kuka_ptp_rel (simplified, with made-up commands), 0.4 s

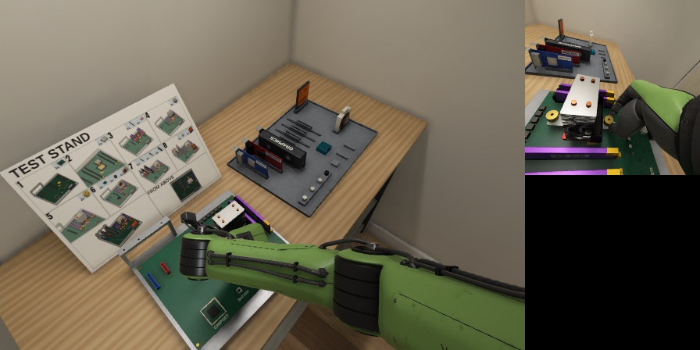R joints 8 35 58 -92 148, 310 -571 56, 10 -28 -96, -91 -41 2, 0, tips 8 37 123, 17 59 125, 7 44 69, -10 41 62. Torso joints 898. Base. Camera 273 -237 730, -1 -63 -78, -100 2 0

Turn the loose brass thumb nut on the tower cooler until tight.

PTP_REL {A1 -0.35, A2 0.10, A3 0.50, A4 -0.08, A5 0.06}
GRIP(11.6)
SET_thumb({thumb_x -8.4, thumb_y -19.2, thumb_z 3.8})
SET_index({index_x 2.0, index_y 17.9, index_z 4.4})
